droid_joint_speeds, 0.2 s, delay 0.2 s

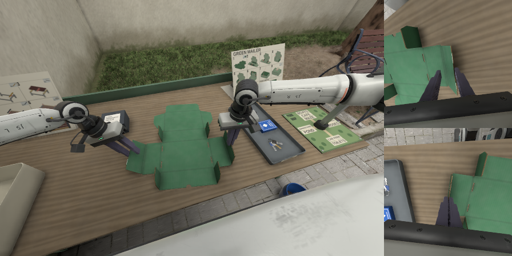R joints 90 57 -106 113 -97 78 -113, 409 -269 84, -1 -5 -100, 17 98 -5, 2. L joints 88 42 -108 89 -74 60 -149, 484 158 65, -5 -32 -95, 16 93 -32, 39. Torso joints 380. Base. Camera 144 -20 564, 62 -17 -77, -26 -96 0

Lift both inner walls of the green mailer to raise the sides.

[0.00, 0.01, 0.00, 0.01, 0.00, -0.01, 0.00, 1.00, 0.21, -0.64, -0.23, 0.02, -0.41, 0.39, 0.82, 0.89, -0.001, 0.000, 0.000, 0.00]
